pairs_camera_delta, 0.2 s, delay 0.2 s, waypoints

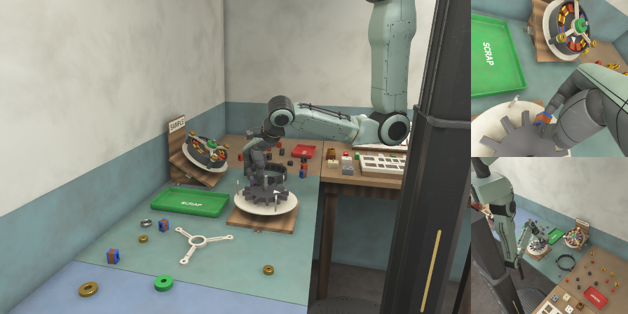R 64 73 1077, 4 97 24, -45 -19 87, 6, tips 19 39 148, 21 76 150, 8 54 76, -14 51 68. Base. Camera 512, 0 -95 -32

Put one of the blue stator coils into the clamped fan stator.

position x=+3 y=+2 z=-3 rotation rx=-0.5 ry=+0.2 rz=-0.6 grip=-6 thumb thumb_x=+1 thumb_y=+5 thumb_z=-1 index index_x=+1 index_y=-7 index_z=-2 middle middle_x=+0 middle_y=+0 middle_z=+0 ring ring_x=+0 ring_y=-1 ring_z=+1 | base forward=+0 left=+0 turn_left=+0.0
